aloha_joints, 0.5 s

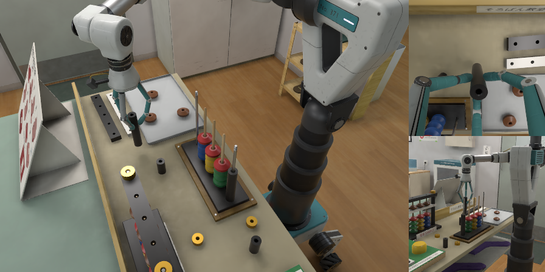R joints 87 55 -91 98 -94 86 -16, 515 -237 134, 0 0 -100, -51 -86 0, 20, tips 0 -14 199, 15 10 199, -14 8 199. Torso joints 362. Base. Camera 607 465 765, -30 -63 -71, -91 42 0
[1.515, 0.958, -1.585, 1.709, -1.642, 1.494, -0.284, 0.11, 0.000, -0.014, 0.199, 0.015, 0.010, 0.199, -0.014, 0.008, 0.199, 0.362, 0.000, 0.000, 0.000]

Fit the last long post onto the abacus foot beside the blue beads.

[1.672, 1.011, -1.513, 1.960, -1.499, 1.671, -0.085, 0.03, 0.000, -0.002, 0.195, -0.001, -0.001, 0.192, 0.001, -0.001, 0.193, 0.363, 0.000, 0.000, 0.000]
